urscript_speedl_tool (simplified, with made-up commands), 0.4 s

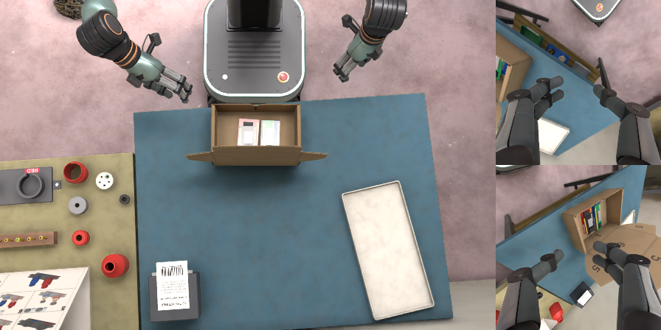R -171 1116 341, 54 79 -29, 77 -60 -21, 43, tips 0 -31 146, 12 30 146, -12 29 146. L 262 1179 427, -8 98 -16, 82 16 55, 44, tips 0 31 146, 12 -30 146, -12 -30 147. Base. Camera 2161, 0 99 15, 100 0 0

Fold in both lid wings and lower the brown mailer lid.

right: speedl(in_tool([0.053, 0.025, -0.058, -0.01, -0.15, -0.64]), a=5)
right: rq_move(167)
right: set_thumb([0.000, 0.000, 0.000])
right: set_index([0.000, 0.000, 0.000])
right: set_middle([0.000, 0.000, 0.000])
left: speedl(in_tool([-0.017, -0.075, -0.066, 0.45, -0.08, 0.50]), a=5)
left: rq_move(166)
left: set_thumb([0.000, 0.000, 0.000])
left: set_index([0.000, 0.000, 0.000])
left: set_middle([0.000, 0.000, 0.000])
set_base([0.000, 0.000, 0.000])
